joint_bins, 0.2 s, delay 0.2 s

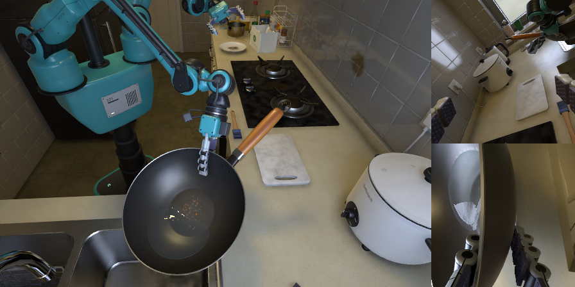R joints -21 58 134 -36 89 5, 681 -84 135, 22 -54 -81, -22 78 -58, 21. L joints 76 26 156 82 106 62, 350 425 368, 85 -50 -13, -51 -75 -43, 116. Torso joints 299. Camera 1004 -410 656, -49 56 -67, 75 66 1

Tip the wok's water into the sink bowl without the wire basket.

138 117 121 151 120 119 0 128 128 128 128 128 128 255 128
